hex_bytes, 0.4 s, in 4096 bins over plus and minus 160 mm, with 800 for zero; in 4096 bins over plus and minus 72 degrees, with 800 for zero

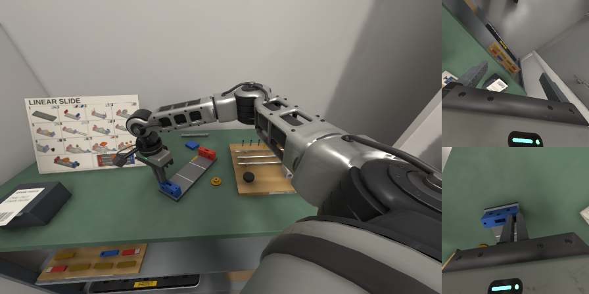R -207 385 350, 0 100 0, -87 0 49, 7. L -450 148 13, 0 100 0, -73 0 -68, 110. Base. Head -43 36. Camera 449, 0 59 81, 100 0 0

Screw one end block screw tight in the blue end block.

7FF800800806807D81FFA800800800800800800000800800800800800
